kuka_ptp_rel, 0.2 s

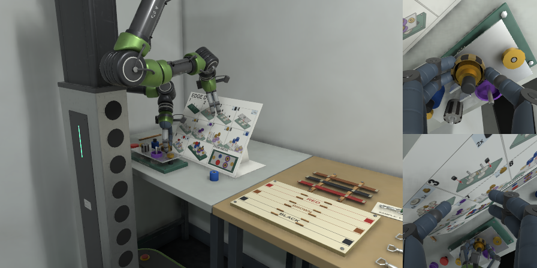R joints 1 -41 138 35 -58 116, 320 -173 228, 29 -1 -96, -63 -76 -18, 51, tips 0 -35 145, 12 33 146, -12 33 147. L joints -56 -18 103 39 -81 93, 176 -36 71, 2 1 -100, -74 -67 -2, 38, tips 0 27 144, 12 -27 146, -12 -29 147. Torso joints 791. Base. Camera -686 -1025 500, 71 65 -28, 68 -74 -1

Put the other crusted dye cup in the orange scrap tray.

R: PTP_REL {A1 0.07, A2 0.05, A3 -0.03, A4 0.04, A5 -0.07, A6 -0.05}
R: GRIP(51.1)
L: PTP_REL {A1 -0.64, A2 -0.42, A3 4.06, A4 -0.88, A5 -2.57, A6 2.94}
L: GRIP(23.2)
